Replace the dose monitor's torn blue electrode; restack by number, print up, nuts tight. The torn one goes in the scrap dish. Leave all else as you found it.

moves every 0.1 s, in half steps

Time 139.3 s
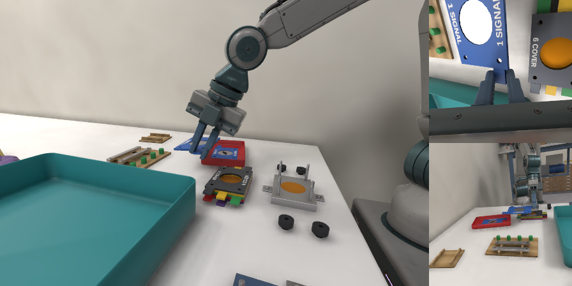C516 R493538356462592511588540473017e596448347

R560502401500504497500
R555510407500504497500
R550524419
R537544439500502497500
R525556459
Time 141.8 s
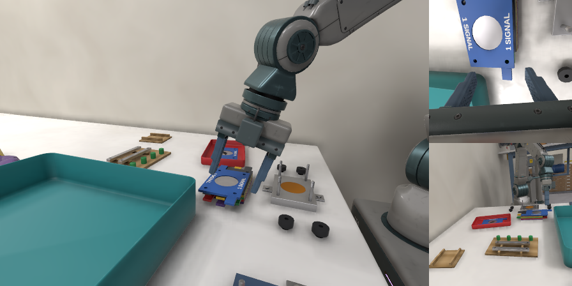C516 R510542338475597508591526469085e603446344

R493492568488500465500
R496502565488500465500
R497512553490500472500
R497516537493500481500
R499512520496500489500
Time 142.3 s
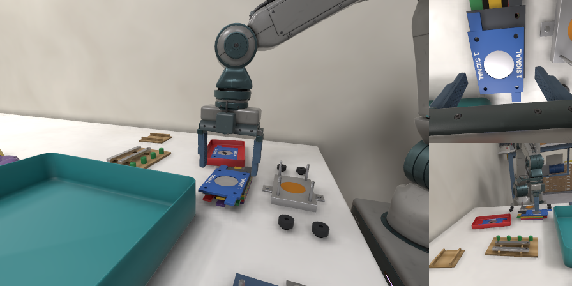C516 R508543351499600500595501468100e591450347

hold
hold
R501500498
hold
R500508500
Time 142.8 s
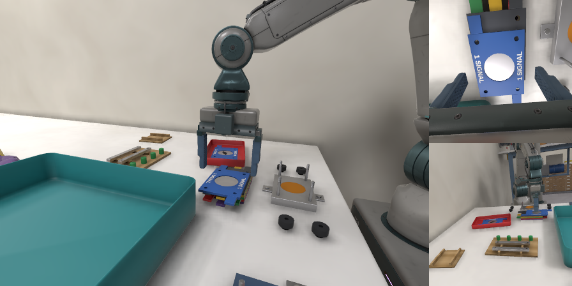C516 R509544351500600500595500468100e589451347

R499520502
R499530502
R499534502
R499528502
hold
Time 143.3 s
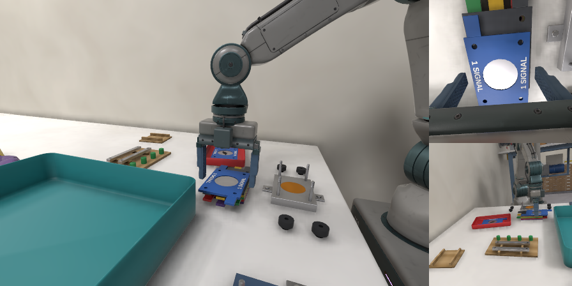C516 R508551352500600500595500468100e587452347

hold
hold
hold
R500500500500500500495
hold
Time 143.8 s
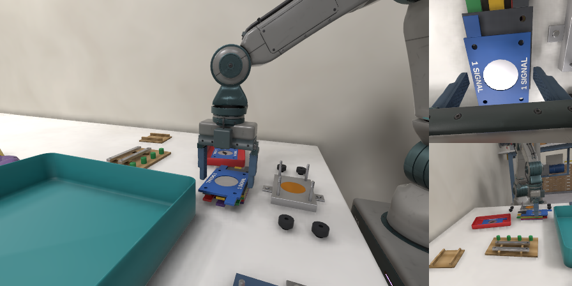C516 R508551352500600500595500468095e586452347

R500500500500500500495
hold
R500500500500500500495
hold
R500500500500500500495
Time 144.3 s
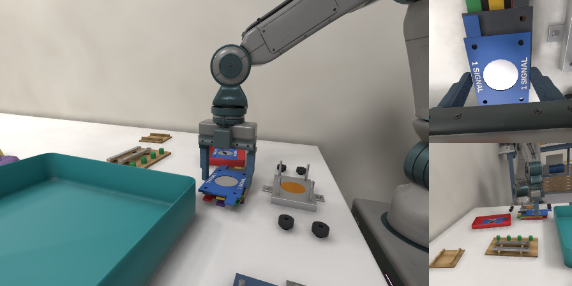C516 R508551351500600500595500468083e586452347

hold
R500500500500500500495
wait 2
R500494500
R503486500
R513472501
R530462499
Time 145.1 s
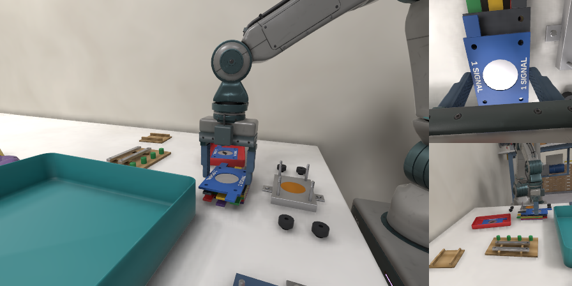C516 R509548351500600500595500468083e588451347

R557452499
R582450500501500498500
R599456502
R605472501
R603494500
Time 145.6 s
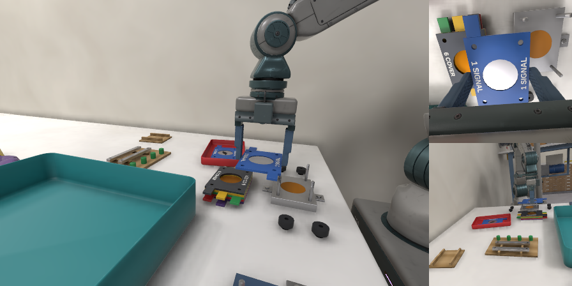C516 R529538352500600500595501468083e610445349

R596512499
R572520499
R547520501
R523512501
hold
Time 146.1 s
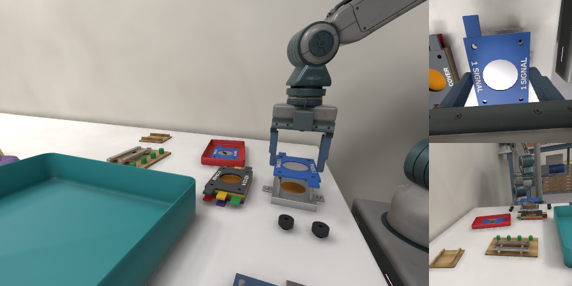C516 R545541352500600500595500468083e624444350

hold
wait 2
R499500502
R499504502500498500500
R499508502
R500512500
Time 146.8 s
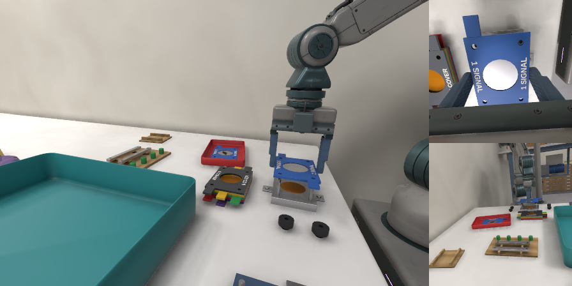C516 R545543352500600500595500469083e623444350

R500512500
R500500500
hold
hold
hold
hold
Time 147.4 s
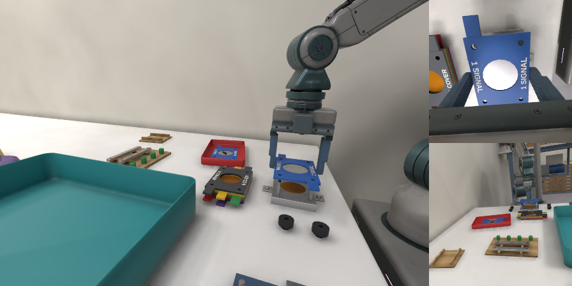C516 R545543352500600501595500469083e623444350

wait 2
R501500498
R503500497
R503500500500502500500
hold
R499500502
